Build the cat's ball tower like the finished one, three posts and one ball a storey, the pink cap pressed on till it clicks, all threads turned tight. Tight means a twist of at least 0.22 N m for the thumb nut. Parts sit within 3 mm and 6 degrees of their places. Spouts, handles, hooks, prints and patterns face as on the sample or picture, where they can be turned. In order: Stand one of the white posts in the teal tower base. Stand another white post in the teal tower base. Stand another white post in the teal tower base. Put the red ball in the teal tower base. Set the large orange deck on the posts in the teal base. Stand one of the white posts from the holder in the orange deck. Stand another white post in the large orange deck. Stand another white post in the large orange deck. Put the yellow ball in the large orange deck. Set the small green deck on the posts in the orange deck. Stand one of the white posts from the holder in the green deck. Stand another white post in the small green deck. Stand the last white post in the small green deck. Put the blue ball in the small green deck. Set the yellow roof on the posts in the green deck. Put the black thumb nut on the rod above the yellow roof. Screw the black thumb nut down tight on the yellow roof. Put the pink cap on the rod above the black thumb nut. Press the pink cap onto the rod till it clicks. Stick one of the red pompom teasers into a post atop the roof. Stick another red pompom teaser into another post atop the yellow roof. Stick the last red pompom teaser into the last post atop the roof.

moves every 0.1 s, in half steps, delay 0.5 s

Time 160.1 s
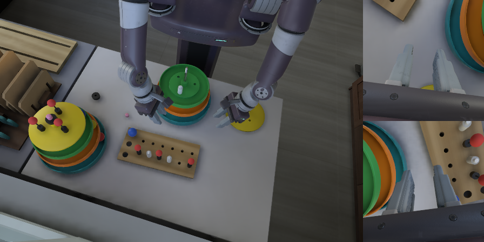C565 R489685334531594489464501407031e477577384 L544692339459591492481500598032e572577375

R498528490
R501512497
hold
hold
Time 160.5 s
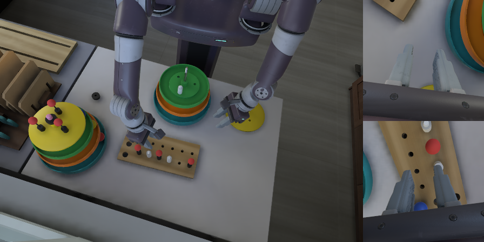C565 R482695315526596492464501407031e475594372 L544692339459591492481500598032e572577375

R501506502
R501516502
R501528502
R501536502
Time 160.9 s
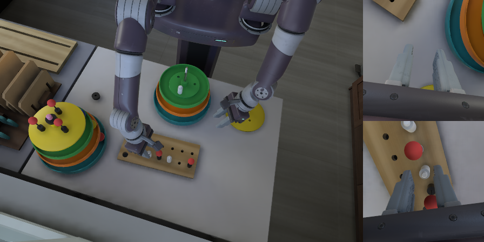C565 R480702311524597491464500407031e474602369 L544692339459591492481500598032e572577375

R501534502
R501524502
R501510502
R499504503
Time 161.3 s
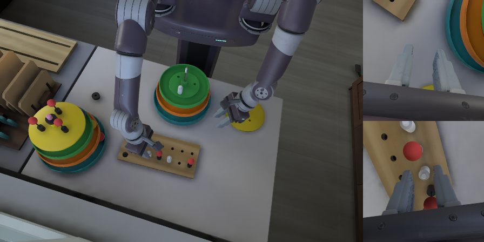C565 R480704311524597491463500407031e474603369 L544692339459591492481500598032e572577375

hold
hold
R501498502500500500477
hold
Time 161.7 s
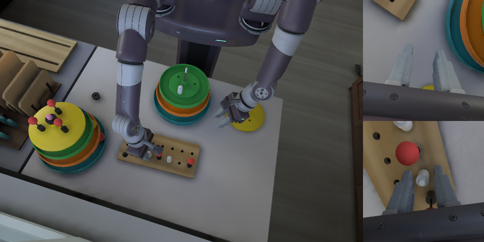C565 R481711310524597491463500407031e474609368 L544692339459591492481500598032e572577375

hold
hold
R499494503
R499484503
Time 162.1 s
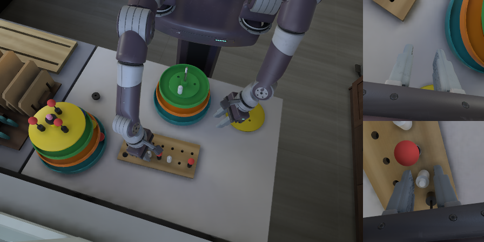C565 R481711311524597491463500407031e474609367 L544692339459591492481500598032e572577375

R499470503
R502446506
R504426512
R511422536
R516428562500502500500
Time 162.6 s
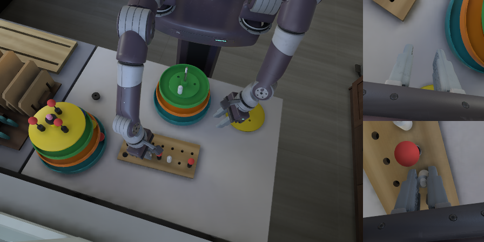C565 R481711311524597491464500407016e474609367 L544692339459591492481500598032e572577375

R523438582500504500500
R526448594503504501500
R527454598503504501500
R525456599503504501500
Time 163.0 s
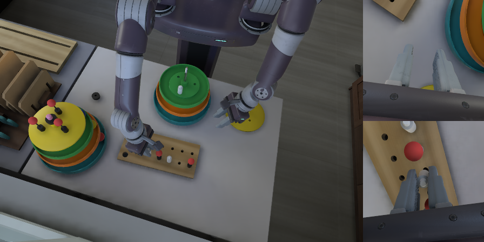C565 R481701311524597490463500407017e475601370 L544692339459591492481500598032e572577375

R526458601502504499500
R526460601502504499500
R527462603502504499500
R527466603503504501500
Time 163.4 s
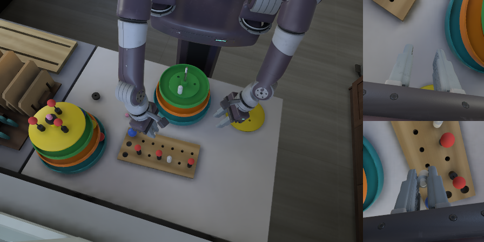C565 R485689326524597489461499408016e477582380 L544692339459591492481500598032e572577375

R528470604503504501500
R528472604502504499500
R527476605502504499500
R527478603503504501500
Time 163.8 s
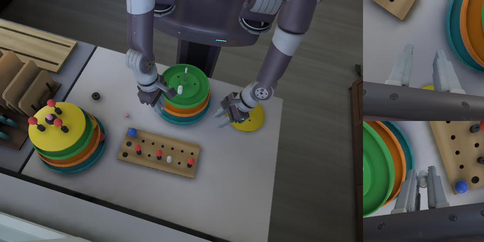C565 R490680346523597488458499409016e480567394 L544692339459591492481500598032e572577375

R527488588503504501500
R527504567502504499500
R527526535
R526542509
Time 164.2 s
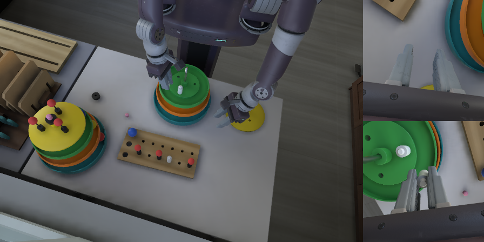C565 R496674367523597487455499411016e484558410 L544692339459591492481500598032e572577375

R520542494
R515530490
R508514494
R503504501
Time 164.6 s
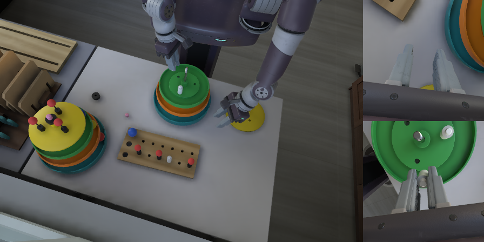C565 R502671385522597487452499412016e486554423 L544692339459591492481500598032e572577375

hold
hold
hold
R500500500
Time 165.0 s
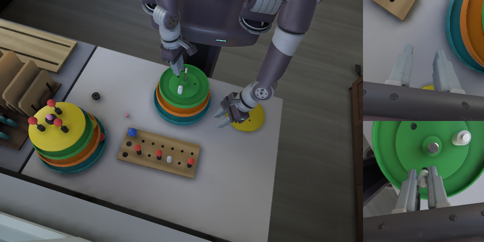C565 R506680385522597488452500412016e489560419 L544692339459591492481500598032e572577375

R501504502
R501506502
R501508502
R501508502
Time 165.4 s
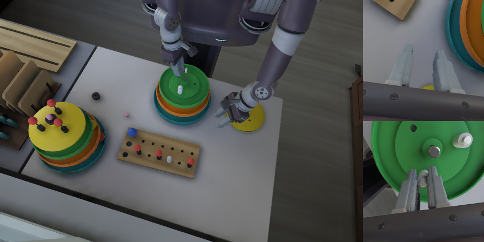C565 R507680384523597487452500412016e489561419 L544692339459591492481500598032e572577375

R499508503
R498508501
R501510502
hold
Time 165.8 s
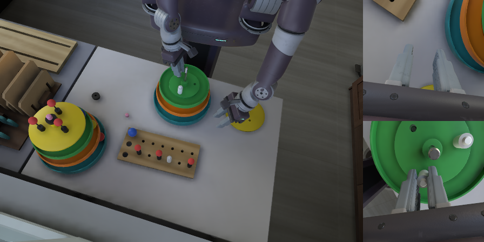C565 R507681384523597487452500412016e489561418 L544692339459591492481500598032e572577375

hold
hold
R501498502500500500500
hold
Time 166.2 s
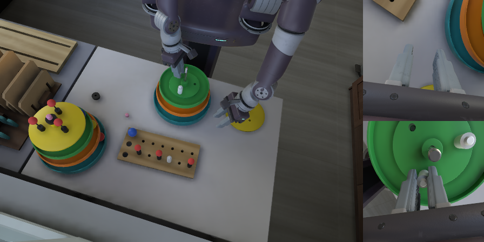C565 R507683384523597487452500412016e489563418 L544692339459591492481500598032e572577375

hold
hold
R500500500500500500510
R500500500500500500507
R499498503 L498498501
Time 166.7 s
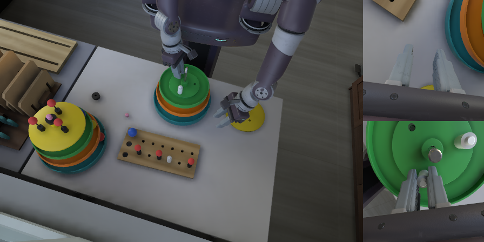C565 R507684384522597487452499412016e489564418 L544692339459591492481500598032e572577375

R498488504 L492500496
R495476506 L479500488
R485458513 L459502472
R474444518500500500525 L439504457
R464452511501496502500 L422506447
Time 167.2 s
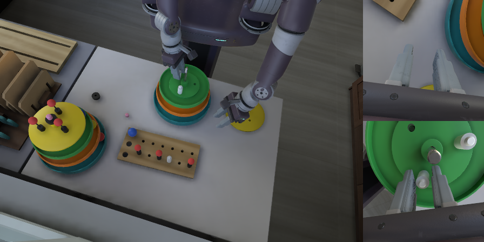C565 R507684384522597487452500412026e489564417 L544692339459591492481500598032e572577375

R458474495504492502500 L415506440
R454500466505486507500 L412506437
R452520441504480509500 L411506435
R449532426504476509500 L411508435
